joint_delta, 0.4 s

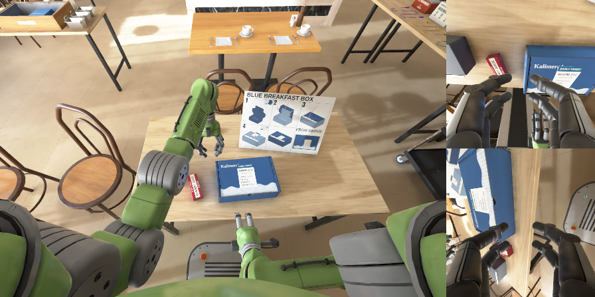R joints -95 -62 34 122 105 113 50, 226 -73 117, 61 6 -79, -78 -8 -62, 40, tips 19 -28 147, 18 28 147, -18 28 147, -18 -28 147. L joints -15 16 67 14 123 153 -132, 501 52 189, -34 -4 -94, 10 -100 0, 30, tips 18 23 147, 18 -23 146, -18 -23 147, -18 23 147. Torso joints 771. Base. Head 0 57. Camera 102 -1 825, 54 0 -84, 0 -100 0

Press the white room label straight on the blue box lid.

R491499502500495509502501t500500500i500500500m500500500r500499500 L499501499499499500501499t500500500i500500500m500501500r500499500 B500500500 E500500
